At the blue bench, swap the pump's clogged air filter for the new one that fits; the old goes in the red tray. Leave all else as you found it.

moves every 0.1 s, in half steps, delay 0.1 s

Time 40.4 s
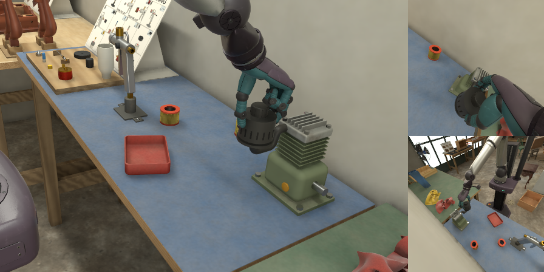C528 R532583426500600499582501558060t516510624i524585625m506585625r490543556l478542551e442482381

R498500499502390501500
R498500499502378501500t500526496m500485498
R498500499502366501500
R499500496502360501500t502528496
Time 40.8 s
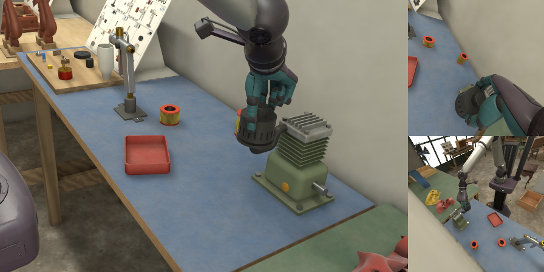C528 R532583426501600498536501593060t514510624i523585625m506585625r490543556l478542551e453484373

R499500496503358503500t502529495
R499500496503358503500
R499500496501356504500
R497500497500356502500
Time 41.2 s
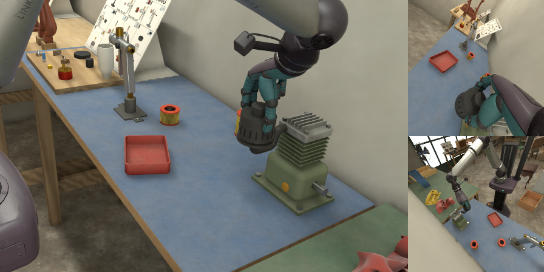C528 R532582426501600500461500592060t514509624i523584625m506584625r490543556l478542551e470493370

R497500497499372502500
R497498497499398502500
R497498497499430502500t501515499i499492500m500493499
R497498497500456502500t501500500i500501500m500500501
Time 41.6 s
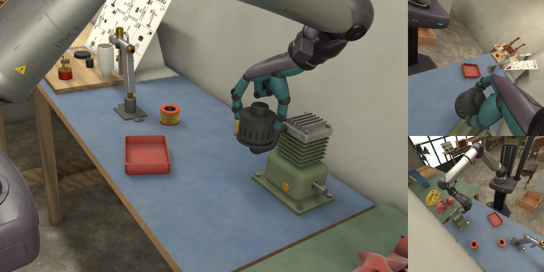C528 R532582426500600500412500548060t514509624i523584625m506584625r490543556l478542551e483504375

R497498497500476500500t500498500i500502500m500502500
R499500496500488500500t501497500i500504500m500504500
Rt501492500i500508500m500508499r500499502l500499501
Ri500506500r500500504l501497503
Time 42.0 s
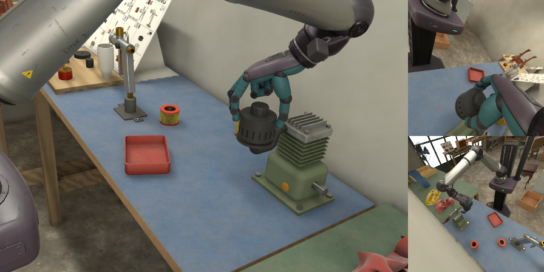C528 R532582426500600500406500535067t514506624i523587626m506587626r490543556l478542551e485508377

Rt501496500i500503500m500503500r500498506l501498505
Rt501500500r500499503
Rr500497504l500500502
R498498499500508500500t500501500r500498503l500501503
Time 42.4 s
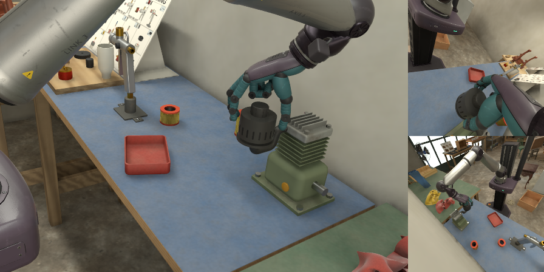C528 R532583426500600500406500534077t515500624i523592626m506592625r490541561l479539555e486508378

R498498499500524500500t500501500r500499503
R498498499500554500500r500500502l500500503
R498498499500588500500
R498498499500616500500r500501501
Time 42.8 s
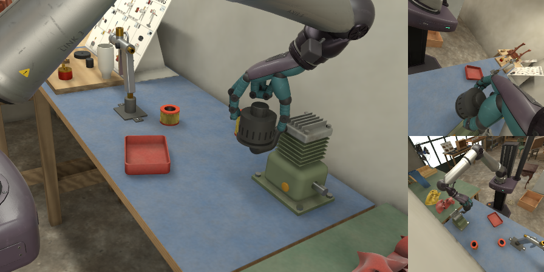C528 R532583426500600500413500549076t515501624i523592626m506592625r490540565l478540559e485506376

R498498499500634500500
R500498498500640500500
R500498498502642500500
R499498496502644500500
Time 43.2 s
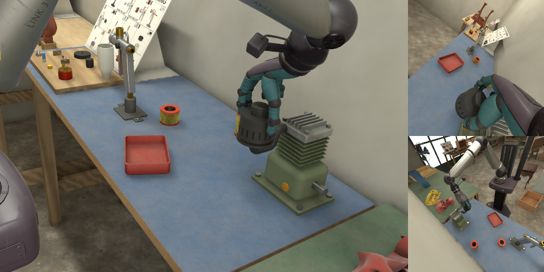C528 R532583426500600499465501594075t515501624i523592626m506592625r490540566l478539559e474496370

R497498497501644498500
R497498497500638498500
R497498497500628498500
R499498496500618498500
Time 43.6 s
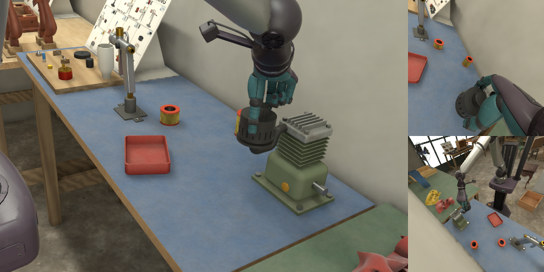C528 R532583426499600499540501592075t515501624i523592626m506592625r490541566l478539559e457486370

R500496498501604498500
R498496500501590496500
R498494500501580496500
R499496502500576498500
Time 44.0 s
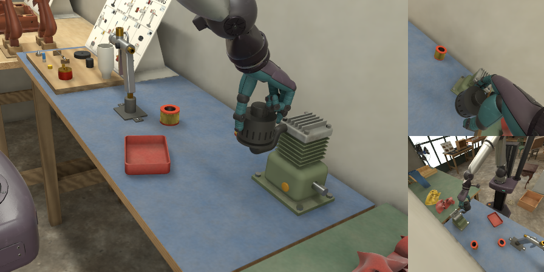C528 R532583426499600500583501556075t515501624i523592626m506592625r490541566l478539559e445482378

R500496500500576498500e450508580
R500496500500578498500
R500494500500580498500
R500496500498592499500
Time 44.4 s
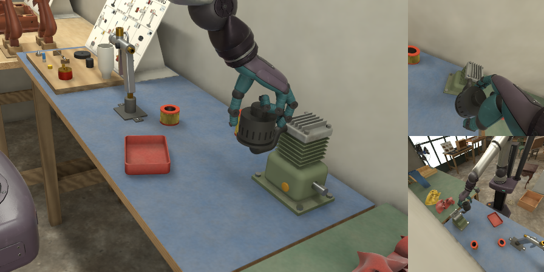C528 R531583426499600500598501518075t515501624i523592626m506592625r490541566l478539559e437483390

R500496500498612499500
R500494500497628497500
R500492500497638497500
R500494500497640497500
